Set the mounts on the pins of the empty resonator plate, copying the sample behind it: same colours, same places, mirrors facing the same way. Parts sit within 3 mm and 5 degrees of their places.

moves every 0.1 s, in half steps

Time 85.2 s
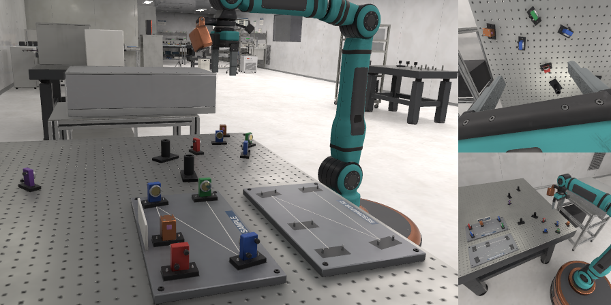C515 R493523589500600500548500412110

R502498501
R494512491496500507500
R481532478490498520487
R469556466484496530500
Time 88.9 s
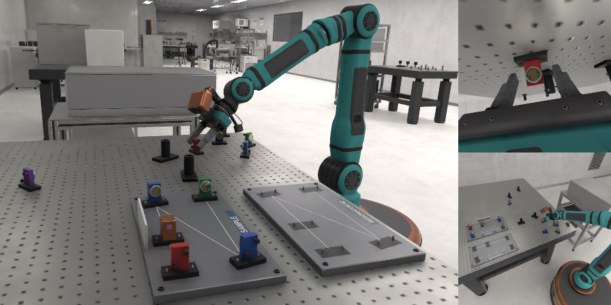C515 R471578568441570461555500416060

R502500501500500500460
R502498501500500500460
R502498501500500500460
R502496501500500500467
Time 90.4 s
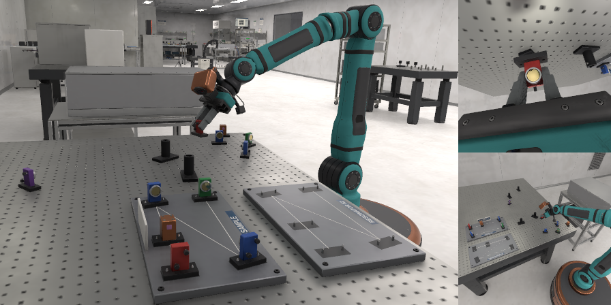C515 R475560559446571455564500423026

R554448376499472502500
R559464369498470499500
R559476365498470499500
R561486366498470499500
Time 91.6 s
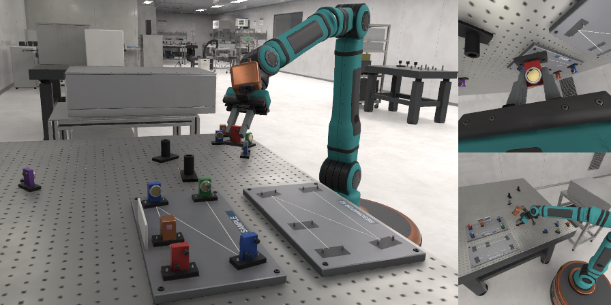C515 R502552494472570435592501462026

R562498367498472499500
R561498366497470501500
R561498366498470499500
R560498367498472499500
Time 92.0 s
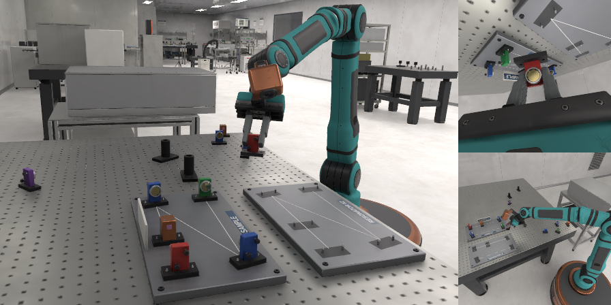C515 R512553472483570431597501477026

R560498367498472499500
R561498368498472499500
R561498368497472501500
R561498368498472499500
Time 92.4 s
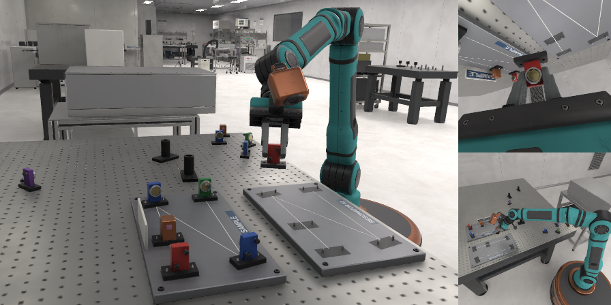C515 R522553450494570429600501493026

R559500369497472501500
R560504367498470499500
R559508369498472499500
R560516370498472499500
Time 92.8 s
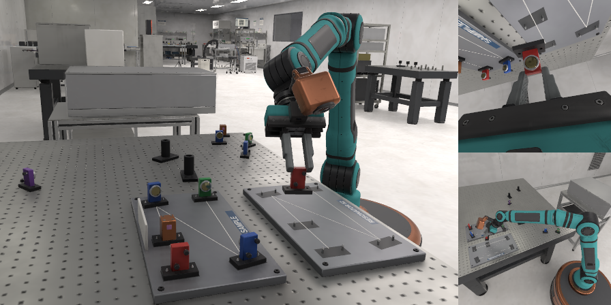C515 R530553431504570429600501507026

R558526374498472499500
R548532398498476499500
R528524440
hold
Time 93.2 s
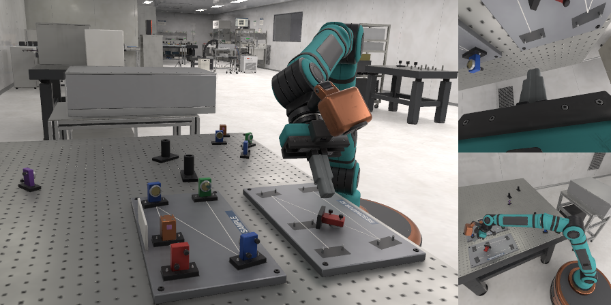C515 R540558410515571431598500522000

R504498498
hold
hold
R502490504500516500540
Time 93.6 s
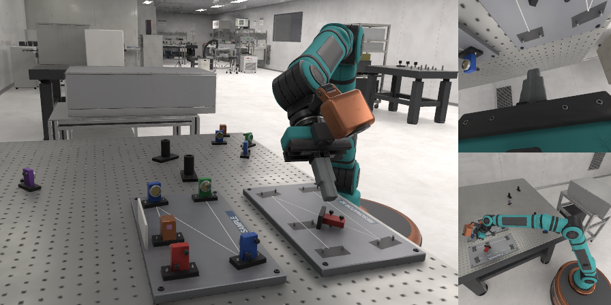C515 R540559409516570430597500523000

R505484508498532499540
R507482511497544501540
R510484514497548501526
R510488514497550501500
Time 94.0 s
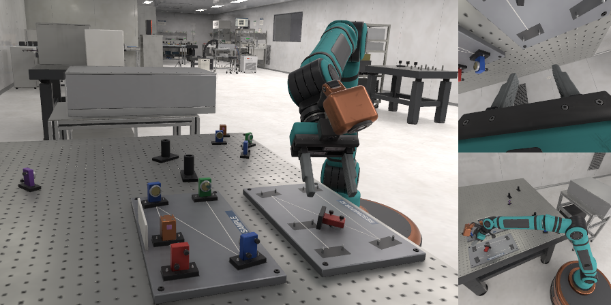C515 R541557410502570428600500503060

R512490515497550501500
R512490515497550501500
R512492515496550502500
R514494516496552502500
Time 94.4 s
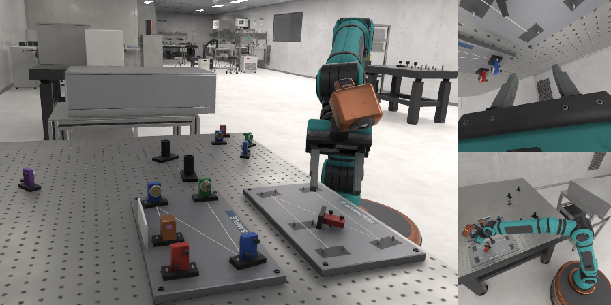C515 R542556412482569430597500474060

R513494517496552502500
R514492518497552501500
R512494519497552501500
R512496519499550502500
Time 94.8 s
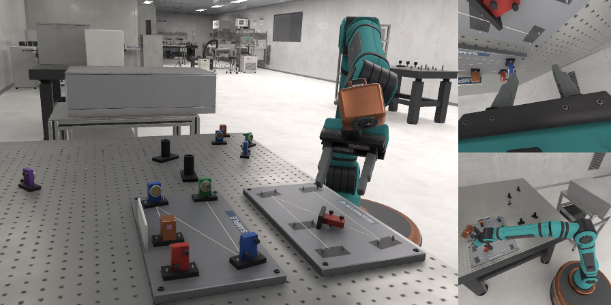C515 R545556415462568437585499448060

R512496519498550503500
R513496520498550503500
R515496521498552503500
R515496521499552502500
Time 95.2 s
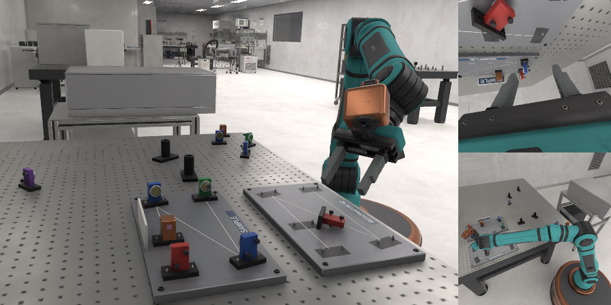C515 R547556418445566450567500426060

R515496521499552502500
R517500522499552502500
R516502524499552502500
R518502523499550502500
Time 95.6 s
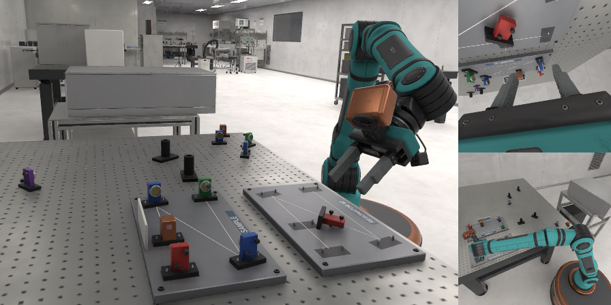C515 R549556421433566465546499411060

R516502524501550503500
R517506522501550503500
R517508522501552503500
R517512522501552503500
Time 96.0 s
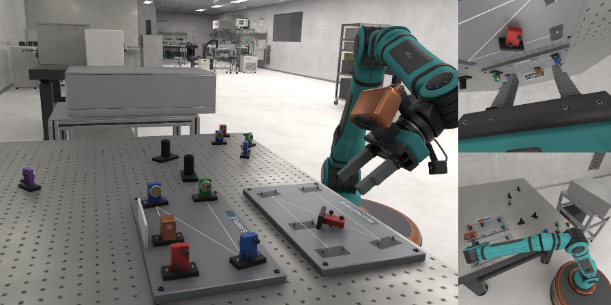C515 R551557424425565484520499402060

R515514521501552503500
R513518520502550501500
R512518519502550501500
R510520518502550501500
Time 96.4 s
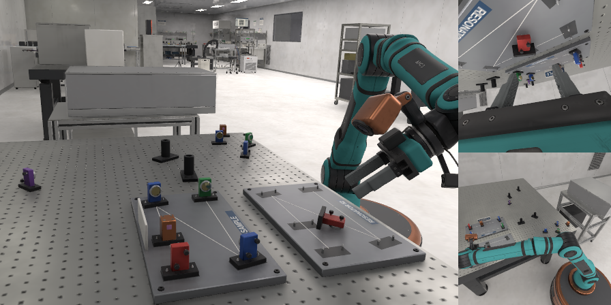C515 R554560427423564509488499401060

R508518514502548501500
R505514510502536501500
hold
hold
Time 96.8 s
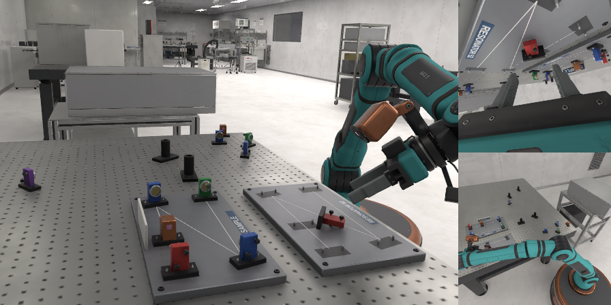C515 R555563429426563526466499406060

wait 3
R501498503
hold
R500498504
hold
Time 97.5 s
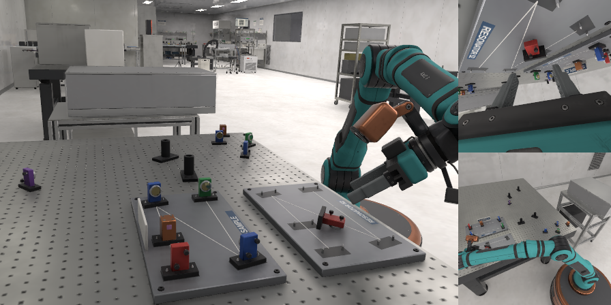C515 R555563429427563526466499406060

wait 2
R501496503
hold
R498498503
R492506505
R482514505501500503500
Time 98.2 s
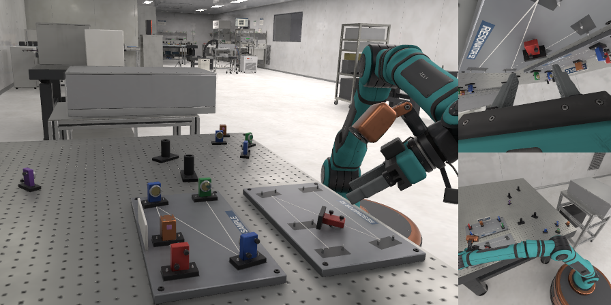C515 R554563429427563526466499406060

R476524508502500504500
R471530508503500507500
R474536507
R480538506501500506500
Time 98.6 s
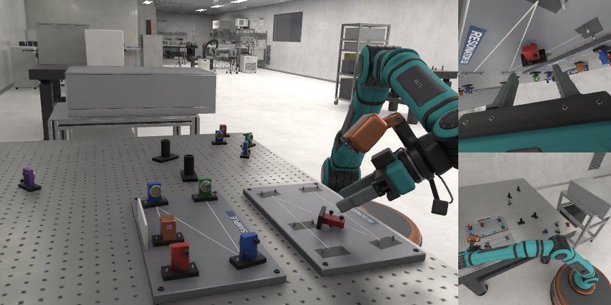C515 R550568430425561527465500406060

R490540505
R495540504501500503500
R498536503
R501526503
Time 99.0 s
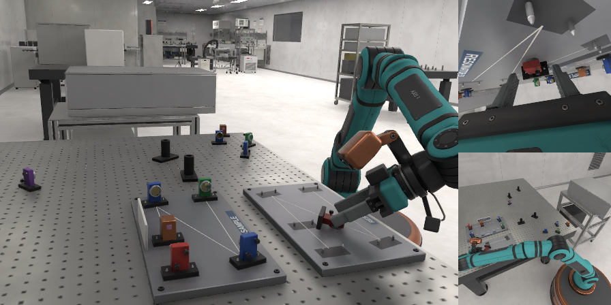C515 R548575430424559528465500406060

R501516503
hold
hold
R501496503500500500460
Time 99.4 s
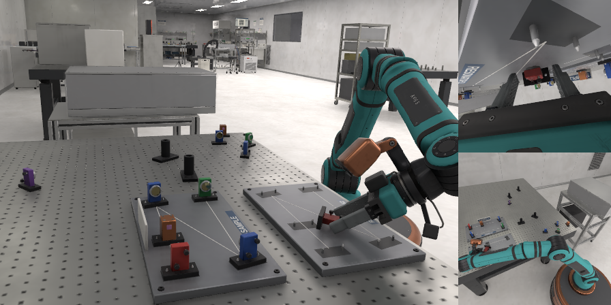C515 R548578430424559528466500406060

R501496503500500500460
R501496503500500500460
R501496503500500500461
hold
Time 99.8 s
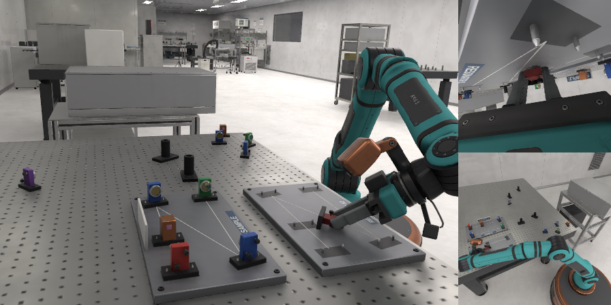C515 R548578430424559528466500406025

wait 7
R502480501498498496500
R502466501496496491500
R503458499492492479500
R506462499490488468500
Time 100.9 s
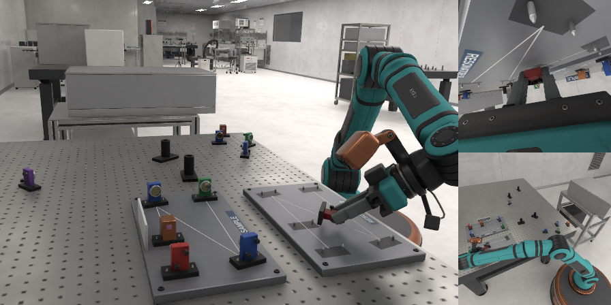C515 R549574430427563526467500406025

R507468497487486461500
R509472496485484455500
R511472497487484454500
R510470499488484455500
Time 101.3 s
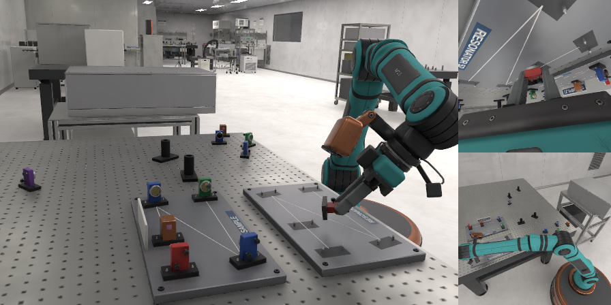C515 R550571430439578516474500403025

R510470499488484455500
R511470502491484454500
R507470504491482454500
R507470507492482452500
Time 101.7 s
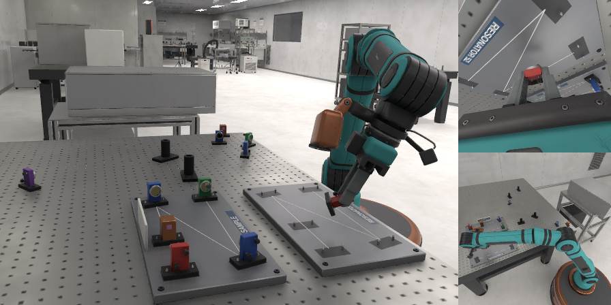C515 R551567429461592507483500401025

R507470511494484454500
R507472516494484454500
R503480521496484453500
R501486524496484453500
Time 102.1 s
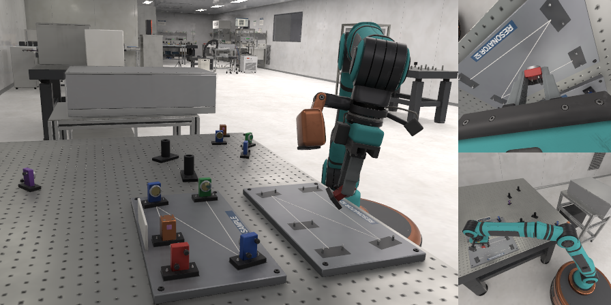C515 R552563431485599501493500400025

R499494528499484452500
R501500529501484453500
R502508527501482453500
R504514524503482454500
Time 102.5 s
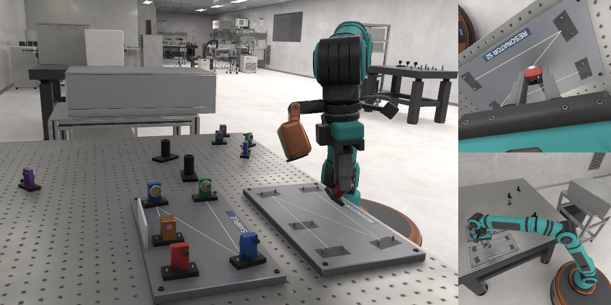C515 R552562435515599500504500400025

R504520519504484453500
R507522516505484454500
R506522513506484452500
R508522510508484453500
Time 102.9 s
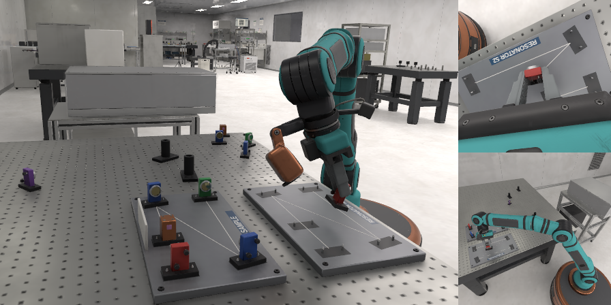C515 R553566438540591505513500401025

R508522510508484453500
R509522508509484456500
R507526507507488467500
R504530505504492479500
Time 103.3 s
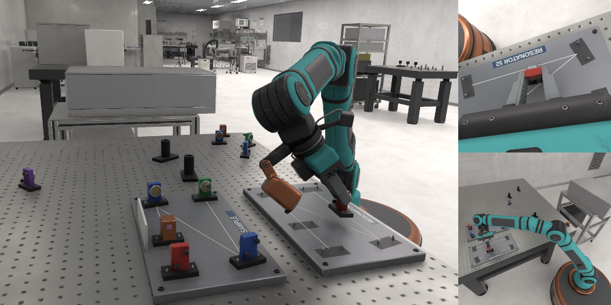C515 R554570439560579514522500402025

R504522505
hold
hold
hold
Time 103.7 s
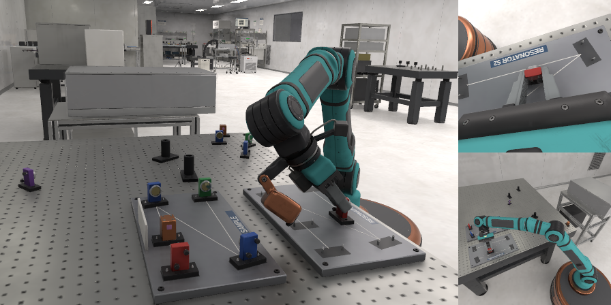C515 R555574439563576515524499403025

R500496500500500500535
hold
hold
R501498503
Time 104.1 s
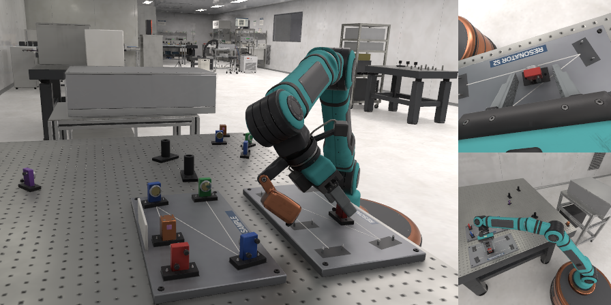C515 R555574439564576515524500403060

hold
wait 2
R501466503
R501440503501500503500
R499432502496500514500
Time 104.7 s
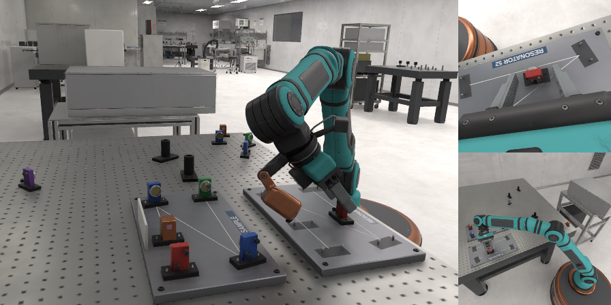C515 R554570439563576515524500403060

R496444502495500527500
R496460502490500539500
R496468502488500545500
R498472503487500546500
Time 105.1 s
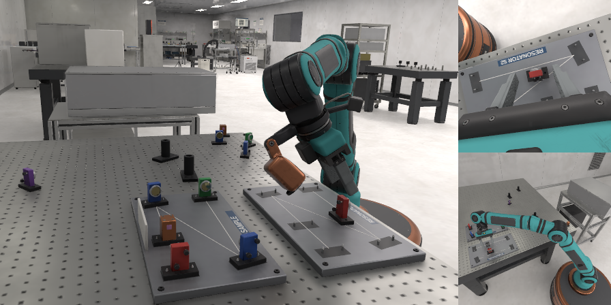C515 R554563439549587512524500403060

R501476503489500547500
R503478502489500547500
R508480503489500547500
R511482505487500546500
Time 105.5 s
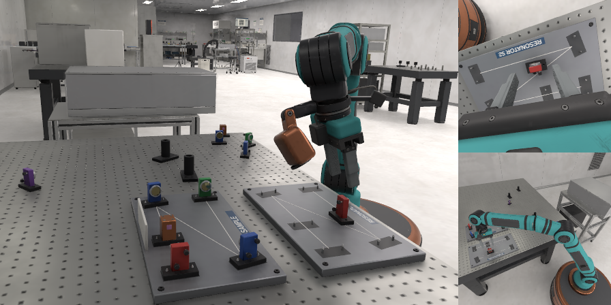C515 R554559439524597506524500403060

R513484506487500546500
R515488507487498546500
R516492505488500549500
R517496506488500549500
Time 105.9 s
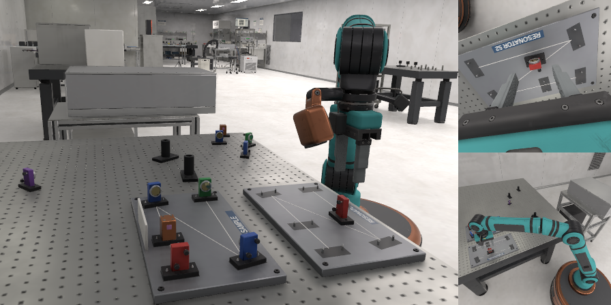C515 R556558439502600500524500403060

R517496506489500547500
R516500508487500546500
R515502507487500546500
R513506506487500546500
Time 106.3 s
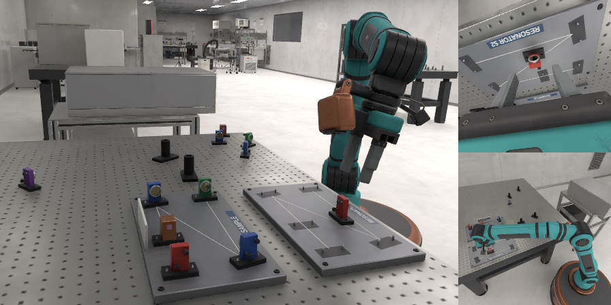C515 R559558440472596493523500403060

R511508505489498547500
R508512503489500547500
R503514502489500547500
R501516503487500546500
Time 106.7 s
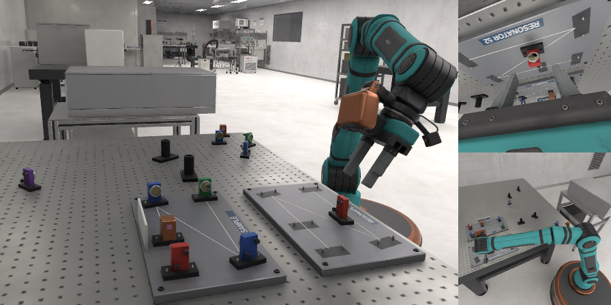C515 R560560440447584488523500403060

R497516501488498545500
R499510502491498532500
hold
hold
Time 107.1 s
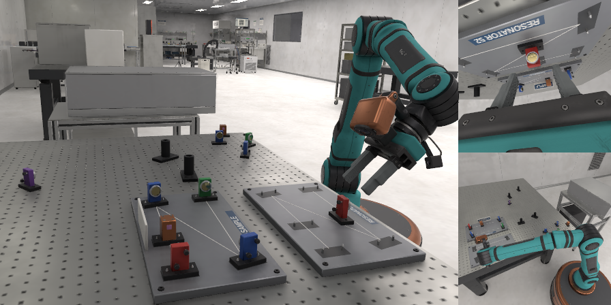C515 R560563440432571483524500403060

hold
hold
R491506499
R481514497
R468526494
